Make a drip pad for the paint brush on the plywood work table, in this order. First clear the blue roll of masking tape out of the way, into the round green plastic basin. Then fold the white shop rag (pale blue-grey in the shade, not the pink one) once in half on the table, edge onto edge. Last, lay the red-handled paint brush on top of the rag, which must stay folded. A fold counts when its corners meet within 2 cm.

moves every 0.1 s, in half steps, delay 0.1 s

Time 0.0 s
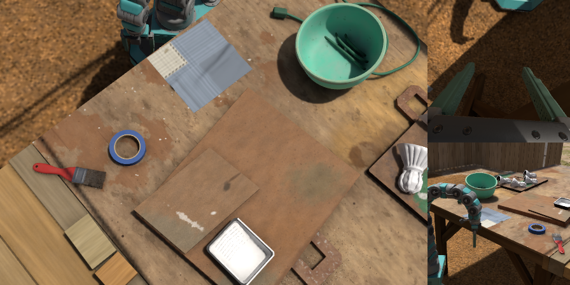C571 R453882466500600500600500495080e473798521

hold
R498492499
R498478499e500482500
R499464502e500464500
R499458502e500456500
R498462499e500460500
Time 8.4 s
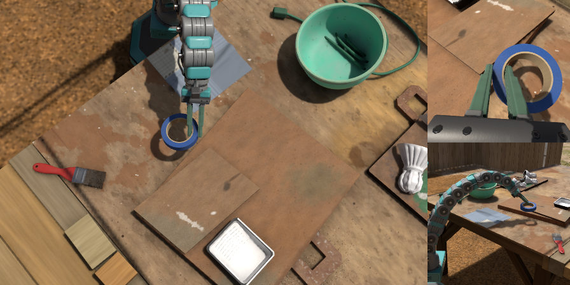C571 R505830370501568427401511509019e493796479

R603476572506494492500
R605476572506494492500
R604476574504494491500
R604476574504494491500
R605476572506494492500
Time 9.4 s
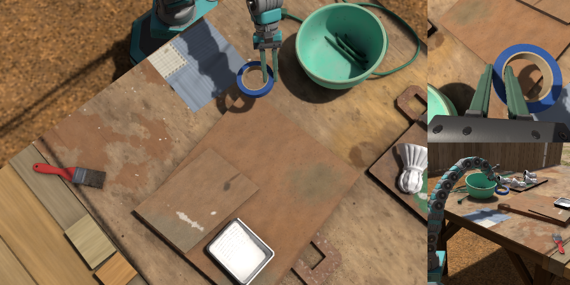C571 R562817410518573434403526502019e517788504

R605476572505496494500
R604482574504494493500
R603486576502494492500
R603492576502496492500
R603500576501496494500e560520519
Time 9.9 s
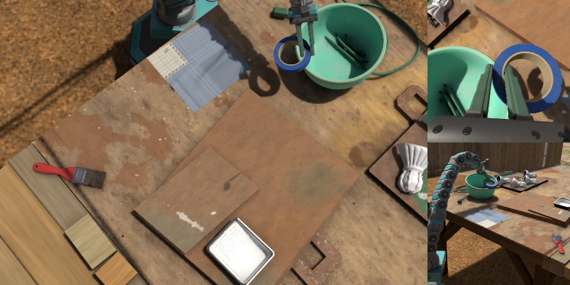C571 R590812430526573437405532498019e531791509

R598504573501496494500e557522520
R589500572499496493500e556528513
R567504554500496496500e547526508
R547504535499496497500e536518509
R522500518
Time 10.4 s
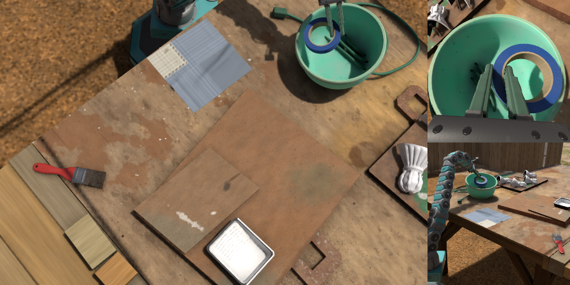C571 R613814448531572438407536495019e545796514

hold
hold
hold
R505518494502500501500
R515542487503498504500
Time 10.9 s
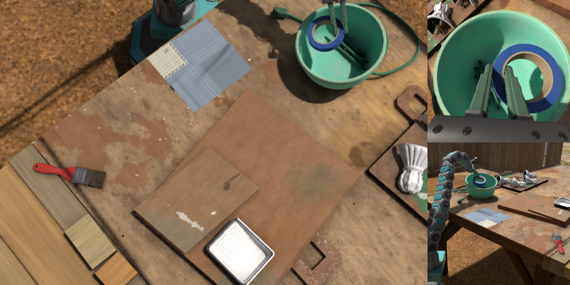C571 R615814449532572438407537495019e547797515

R522564482505498507500
R525574481505498507500
R523570480505498507500
R519556485504498506500
R515544487503498504500
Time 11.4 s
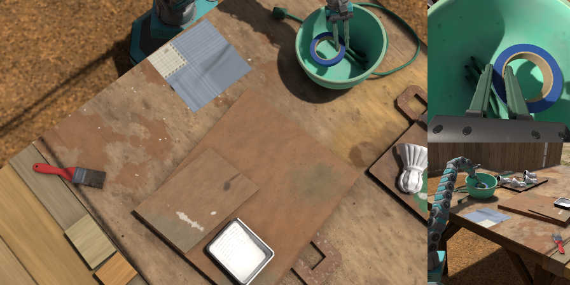C571 R622834443528577442405531495019e553803510

R513534491
R513530493501500503500
R513530493501500503500
R513528493501500503500
R510522494502500501519
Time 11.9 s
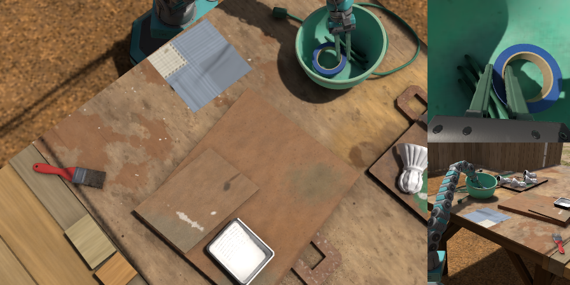C571 R626843441526578443404529495019e556807508

R506512496
hold
hold
hold
hold
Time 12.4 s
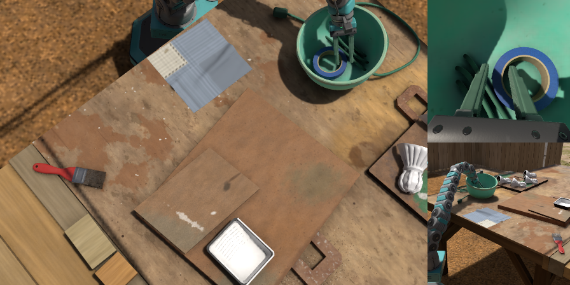C571 R627845440526579444404528495038e558809507

hold
hold
hold
hold
hold
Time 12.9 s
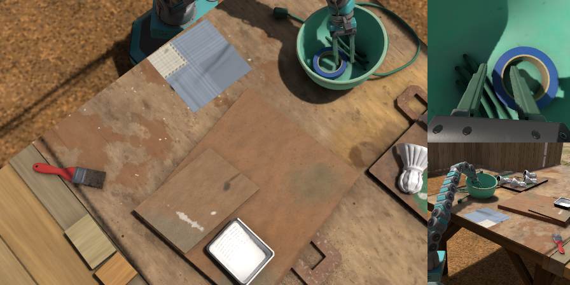C571 R627845440526579444404528495038e558809507

hold
hold
R487474509498500499500
R476448517497500496500
R463418529495500493500
R453402535494502490500
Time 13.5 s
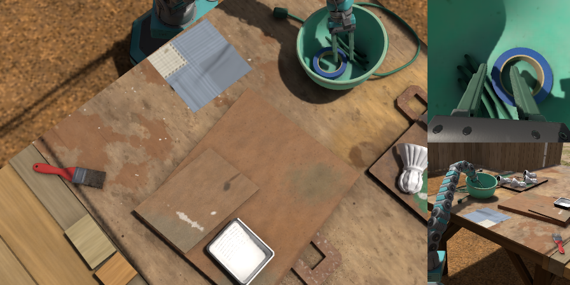C571 R625840442527578443405529495038e555806509

R442400540495506488500
R429410538500512487500
R406446531516520481500
R384480522528530476500
R372500519534536477500
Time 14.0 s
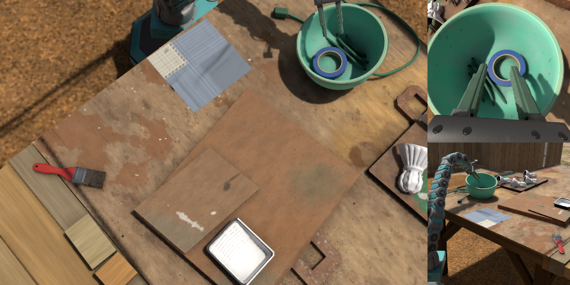C571 R607817451532575441409542504038e538791521

R373506517538538479500
R374508515538538477500
R374510515538542477500
R386512514538548479500
R405520511537552480500
